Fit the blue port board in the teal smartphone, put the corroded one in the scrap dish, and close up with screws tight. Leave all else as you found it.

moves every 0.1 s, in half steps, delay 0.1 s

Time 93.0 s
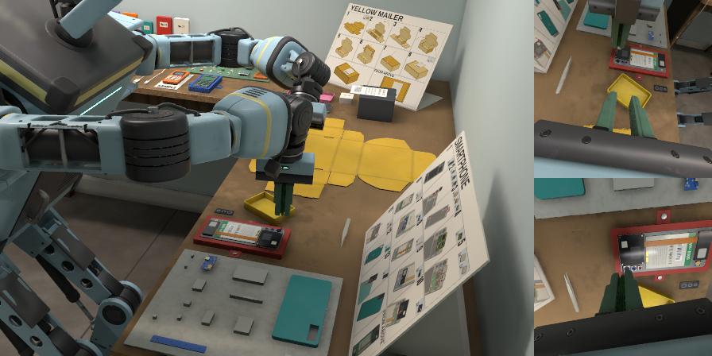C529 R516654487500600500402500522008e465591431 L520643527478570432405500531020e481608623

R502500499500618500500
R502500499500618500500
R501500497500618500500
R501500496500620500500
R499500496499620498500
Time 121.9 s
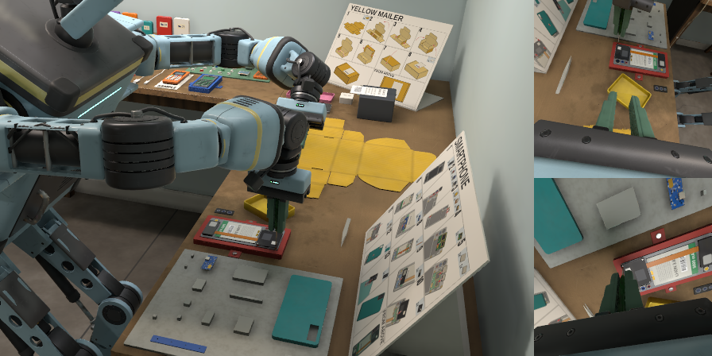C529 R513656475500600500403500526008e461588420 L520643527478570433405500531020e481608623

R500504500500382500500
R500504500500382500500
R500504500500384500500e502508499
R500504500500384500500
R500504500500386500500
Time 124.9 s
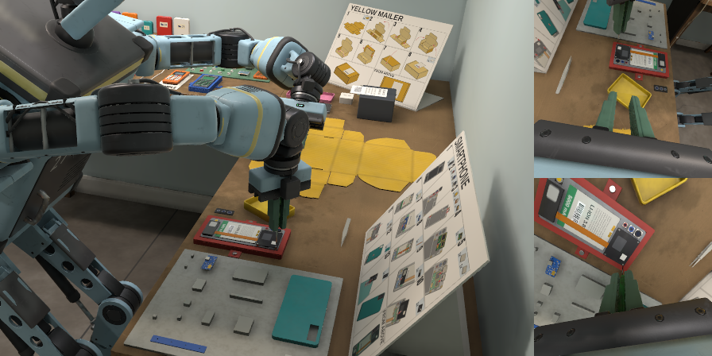C529 R513654475500600500591500542008e460578424 L520643527478570432405500531020e481608623

hold
hold
R498508501
R498514501500492500500
R500512500500450500500
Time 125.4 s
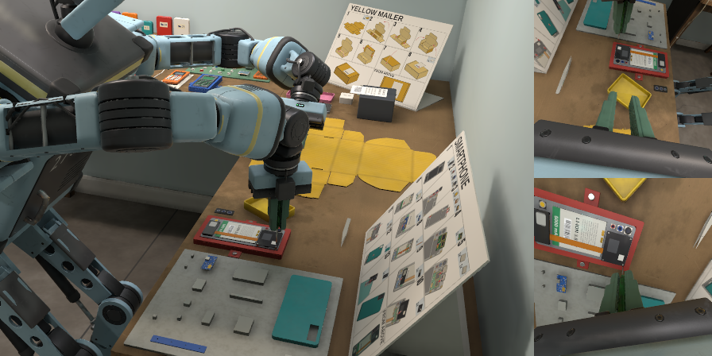C529 R513655475500600500597500526008e460578424 L520643527478570432405500531020e481608623

R503504501500406500500
R501504502500386500500
R501504502500382500500
R501504502500380500500
R501504502500380500500e503516497
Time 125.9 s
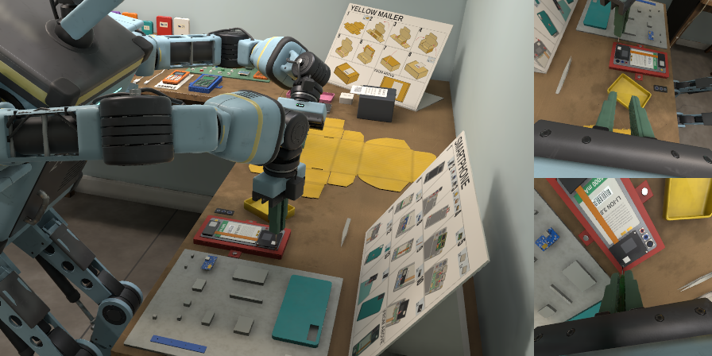C529 R513656475500600500549500587008e461582422 L520643527478570433405500531020e481608623

R499504503500380500500
R498504501500380500500
R498504501501380502500
R500504500499380503500e501514497
R500504500498380501500
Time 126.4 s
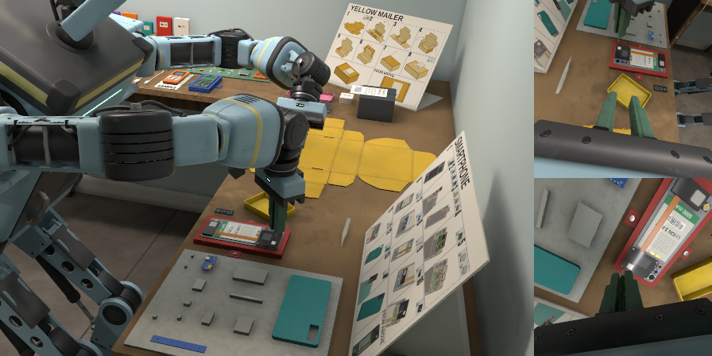C529 R513656475500600500442500582008e461587421 L520643527478570432405500531020e481609623

R500504500500380500500
R498504501500380500500e501510497
R498504501500380500500
R498504501501382502500
R500504500499382503500
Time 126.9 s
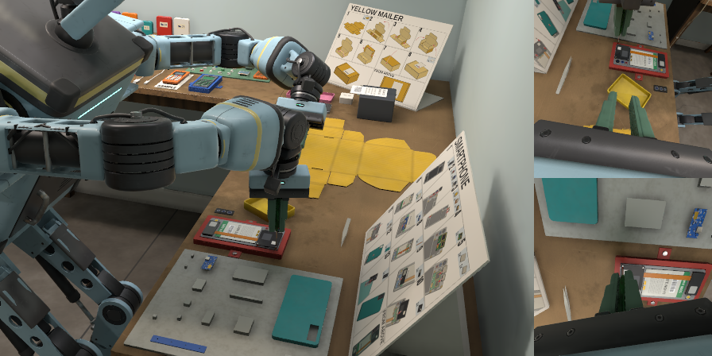C529 R513656475501600500401501483008e461589420 L520642527478570432405500531020e481608623

R500504500498382501500
R500504500500384500500e499504496
R500504500501386502500
R500504500501390502500
R500496500500424500500
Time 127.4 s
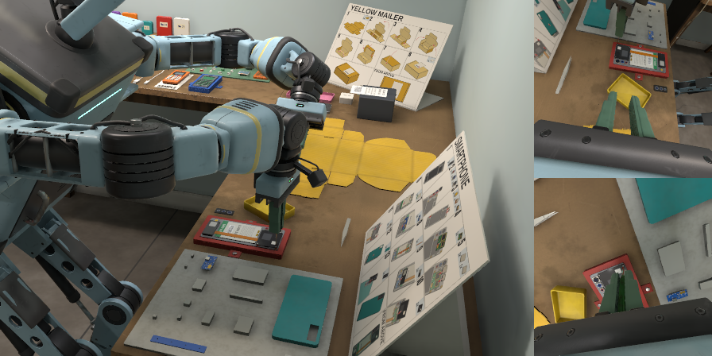C529 R513656475500600500470500405008e461591420 L520643527478570433405500531020e481608623

R500488500500472500500
R500488500500532500500
R500494500500584500500
R500500500500608500500e499486503
R501500502500612500500
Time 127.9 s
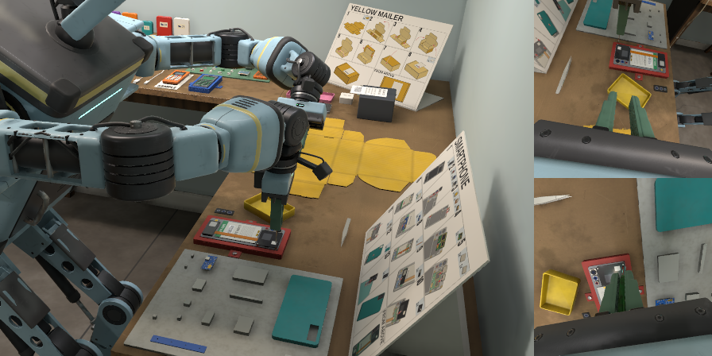C529 R513654475500600500472500404008e461591419 L520643527478570432405500531020e481608623

R501500502500614500500
R500502500500616500500
R502498499501618497500
R502498499501618497500e499484503 Le500502500
R500500500500618500500
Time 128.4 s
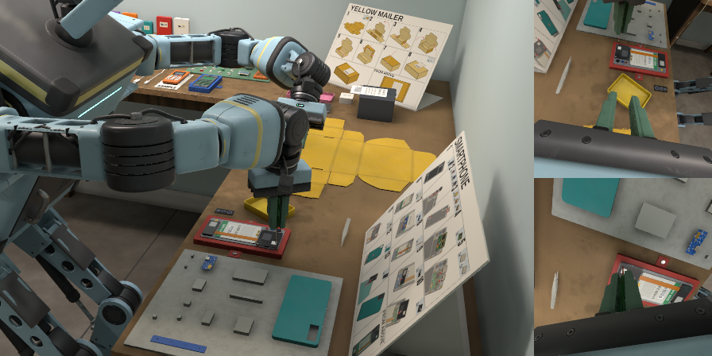C529 R513654475500600500402500480008e461589420 L520643527478570432405500531020e481608623

R500500500500618500500
R502500499500618500500
R502500499502620499500e497482503
R500500500502620499500
R500500500500618500500
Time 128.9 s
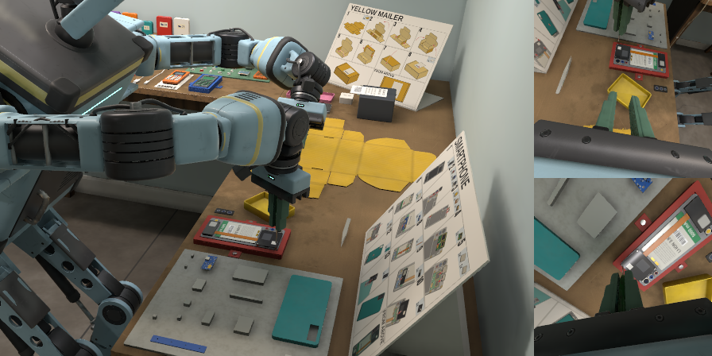C529 R513654475500600500440500580008e461585421 L520643527478570433405500531020e481608623

R499500498500618500500
R499500498500618500500
R499500498500618500500e498482507
R499500498500620500500
R499500498500620500500
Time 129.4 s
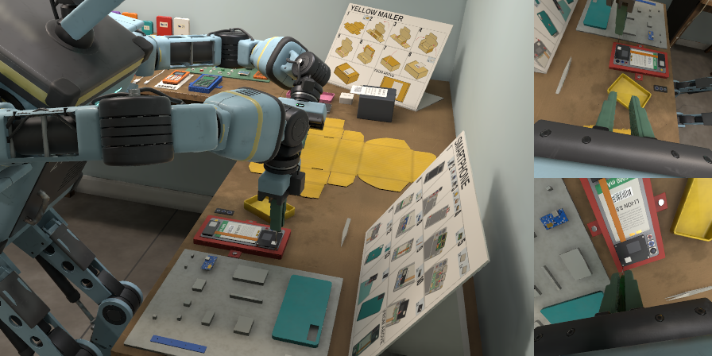C529 R513654475500600500545500589008e461581423 L520642527478570433405500531020e481608623

R500500500500618500500e498480511
R500500500500586500500
R500500500500540500500
hold
hold
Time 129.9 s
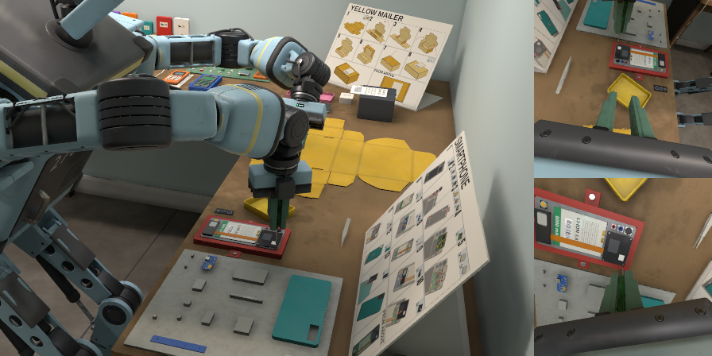C529 R513654475500600500597500525008e460577425 L520643527478570432405500531020e481608623

hold
R500508500
R500514500500492500500
R500512500500450500500
R500504500500406500500
R500504500500384500500
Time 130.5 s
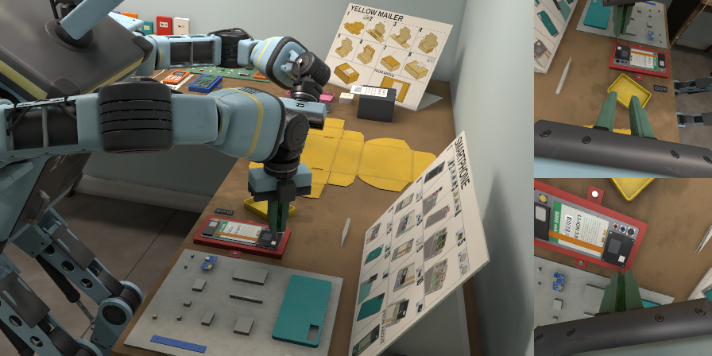C529 R513656475500600500588500548008e461580424 L520643527478570432405500531020e481608623

R500504500500380500500e502514495
R501504502500380500500
R499504503498380501500
R499504503500380500500
R500504500501380502500
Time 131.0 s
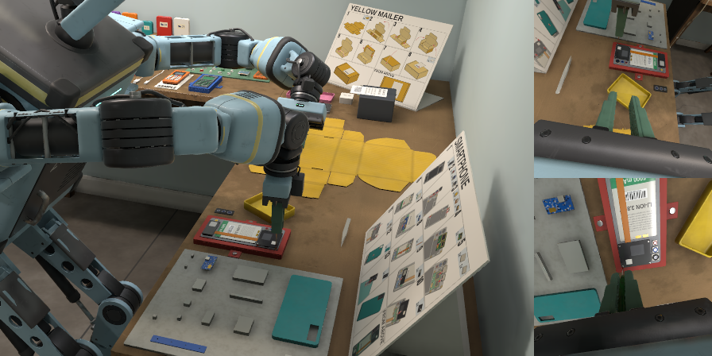C529 R513656475500600499506501600008e461583422 L520643527478570432405500531020e481608623

R500504500501380502500
R498504501500380500500e501510496
R498504501500380500500
R498504501500380500500
R500504500500380500500
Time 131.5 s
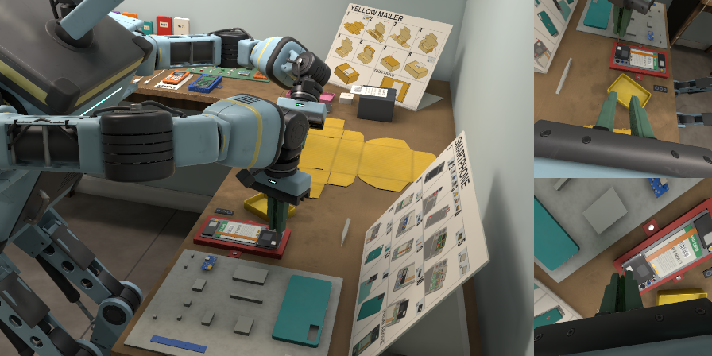C529 R513656475500600500413500549008e461587421 L520642527478570432405500531020e481608623

R500504500498380501500
R500504500498382501500
R500504500501380502500e499506496
R500504500501380502500
R500504500500382500500
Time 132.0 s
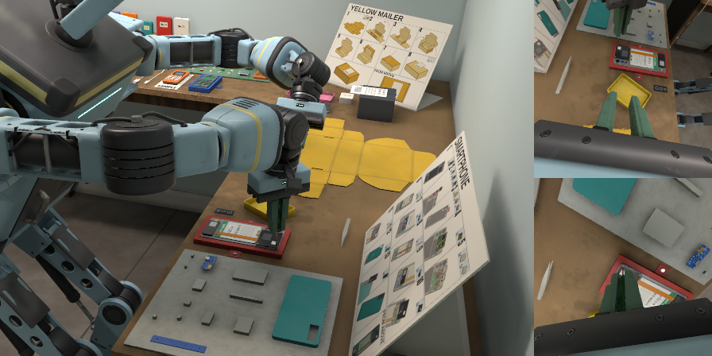C529 R513656475500600500418500443008e461590420 L520643527478570433405500531020e481608623

R500504500500382500500
R500502500500390500500
R500496500500428500500
R500488500500478500500
R500488500500538500500
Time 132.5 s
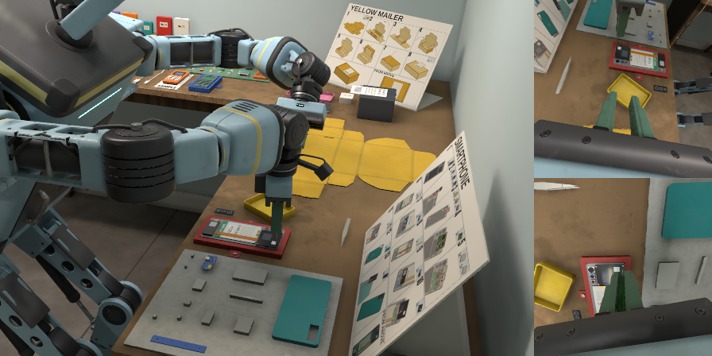C529 R513655475500600500500500400008e461592419 L520643527478570432405500531020e481608623

R500494500500586500500e499484503
R500500500500608500500
R501500502500612500500
R500500500500614500500
R500498500502618499500e499486503 Le500502500
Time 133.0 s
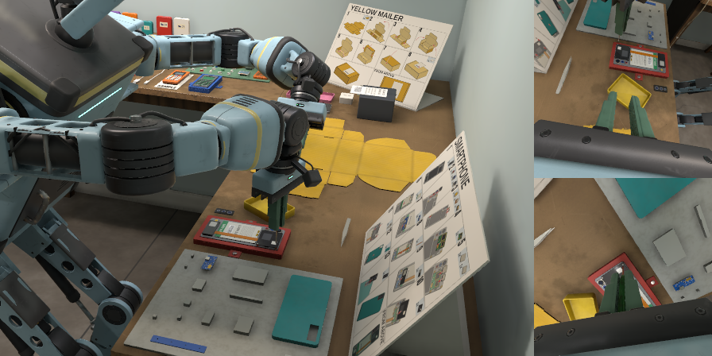C529 R513654475499600500433499426008e461590420 L520643527478570432405500531020e481608623

R500500500502618499500
R501500502500618500500
R503500501500618500500
R502500499500618500500e500486506
R501500497500620500500
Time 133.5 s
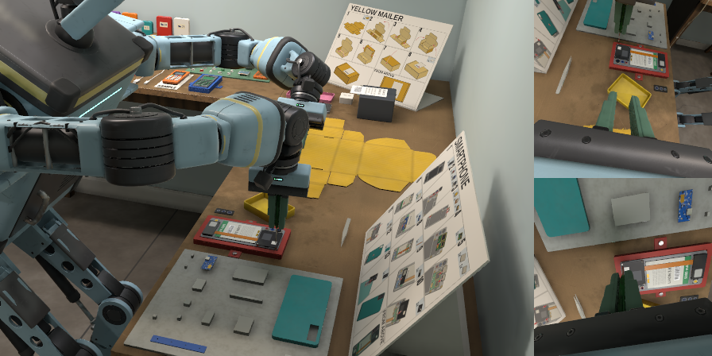C529 R513654475499600500407500538008e461586421 L520643527478570432405500531020e481608623

R500500500499620498500
R500500500500618500500
R500498500500618500500e499480509
R501500497500618500500
R499500498499618498500
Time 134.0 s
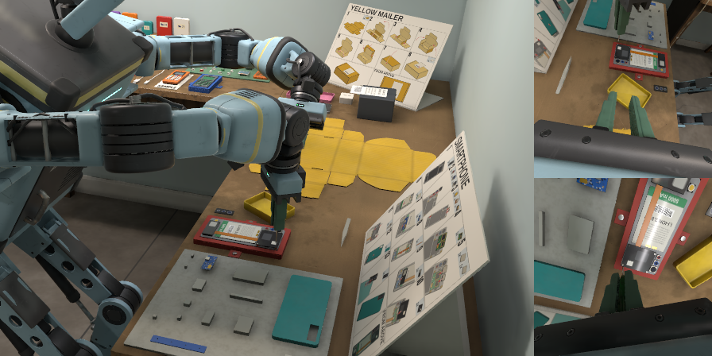C529 R513654475499600500483500599008e461583422 L520643527478570433405500531020e481609623

R499500498500620500500
R499500498502620499500e498482507
R500500500502618499500
R500500500500616500500
R499500498500582500500
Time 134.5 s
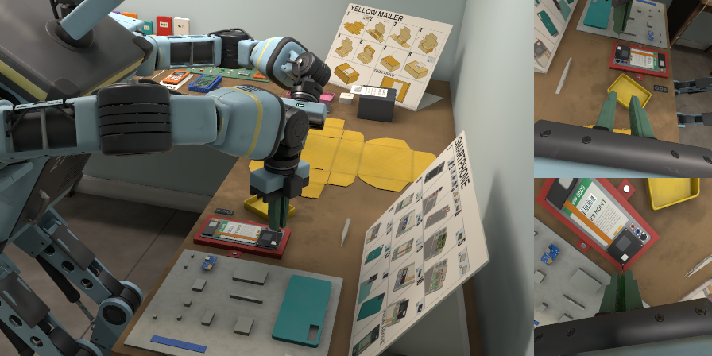C529 R513654475500600500582500558008e460578424 L520643527478570432405500531020e481609623

R500500500500536500500
hold
R500500500
hold
R499506498
R499514498500498500500
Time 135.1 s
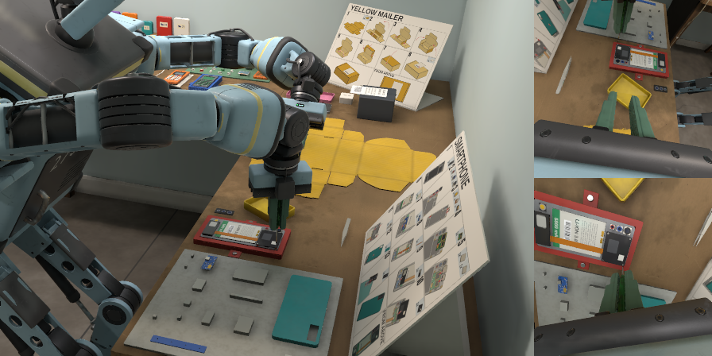C529 R513654475500600500597500524008e460577425 L520643527478570432405500531020e481609623

R500512500500464500500e503506501
R501506502500416500500
R501504502500388500500
R501504502500382500500
R499504503500380500500
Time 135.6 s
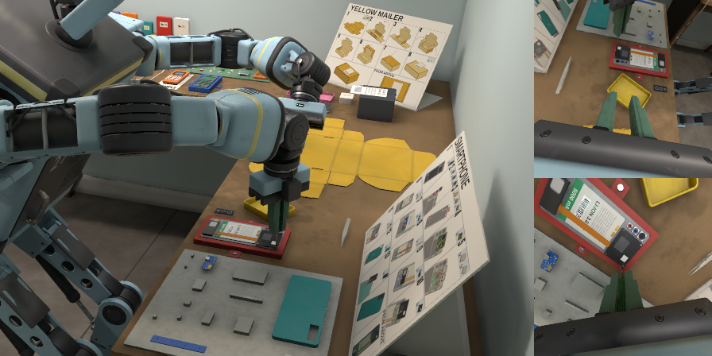C529 R513656475500600500572500569008e461579424 L520643527478570432405500531020e481609623

R499504503500380500500
R499504503498380501500e501512496
R500504500498380501500
R498504501501380502500
R498504501501380502500
